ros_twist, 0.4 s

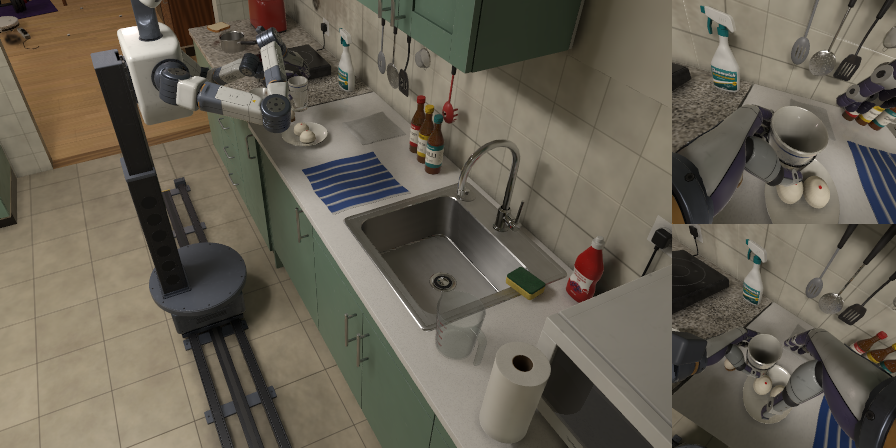R 517 -64 1181, -5 25 -97, 99 15 -1, 96, tips 15 -12 123, 21 106 124, 4 106 125, -13 107 122, -28 104 102. L 565 -9 1073, 30 -73 -62, -93 -38 0, 69, tips 14 -3 125, 20 -87 126, 4 -87 126, -13 -82 122, -27 -88 110. Base. Camera -118 -1939 2106, 30 70 -65, 91 -41 -2

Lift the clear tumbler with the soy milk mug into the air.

right_twist: {linear: {x: 0.012, y: 0.047, z: 0.001}, angular: {x: 0.10, y: 0.02, z: 0.05}}
right_gripper: {position: 0.096}
right_thumb: {thumb_x: 0.000, thumb_y: 0.000, thumb_z: 0.000}
right_index: {index_x: 0.000, index_y: 0.000, index_z: 0.000}
right_middle: {middle_x: 0.000, middle_y: 0.000, middle_z: 0.000}
right_ring: {ring_x: 0.000, ring_y: 0.000, ring_z: 0.000}
right_little: {little_x: 0.000, little_y: 0.000, little_z: 0.000}
left_twist: {linear: {x: -0.080, y: -0.015, z: 0.006}, angular: {x: -0.01, y: 0.02, z: -0.05}}
left_gripper: {position: 0.054}
left_thumb: {thumb_x: 0.000, thumb_y: 0.000, thumb_z: 0.000}
left_index: {index_x: 0.000, index_y: 0.000, index_z: 0.000}
left_middle: {middle_x: 0.000, middle_y: 0.000, middle_z: 0.000}
left_ring: {ring_x: 0.000, ring_y: 0.000, ring_z: 0.000}
left_little: {little_x: 0.000, little_y: 0.000, little_z: 0.000}
cmd_vel: {linear: {x: 0.000, y: 0.000}, angular: {z: 0.000}}
